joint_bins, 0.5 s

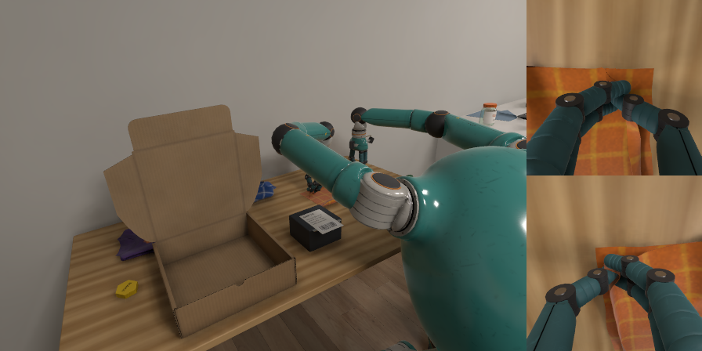R joints 124 38 -82 48 98 -90 -154, 678 -109 832, 1 0 -100, -98 -18 -1, 0, tips 0 -3 145, 12 -2 146, -12 4 147. L joints 132 51 -98 81 -78 92 65, 580 161 829, -5 26 -97, 99 17 0, 0, tips 0 4 142, 12 8 141, -12 -1 145. Torso joints 324. Base. Camera -398 628 1362, 89 -25 -39, -30 -95 -9

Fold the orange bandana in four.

129 124 128 119 125 130 124 128 128 81 140 128 173 136 128 171 137 127 125 128 120 127 129 123 123 128 169 138 128 87 135 128 86 136 128 128 128 128
